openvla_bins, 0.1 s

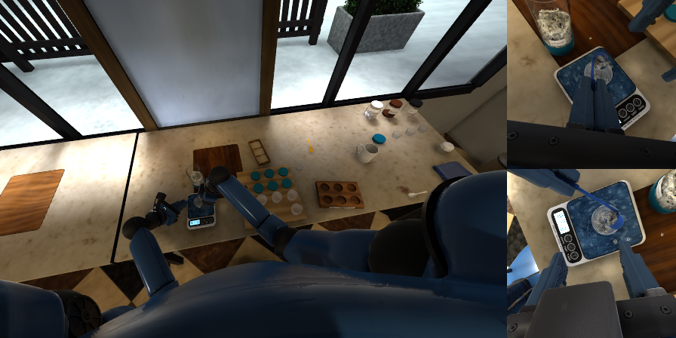R -214 135 820, -42 49 76, 0 -84 54, 66. L -312 156 819, 36 -19 91, 84 49 -23, 6. Base. Head -10 57. Camera 922, 0 -54 -84

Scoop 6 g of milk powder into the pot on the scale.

128 128 128 128 128 128 179 126 133 132 142 137 122 0 128 128 128 128 128
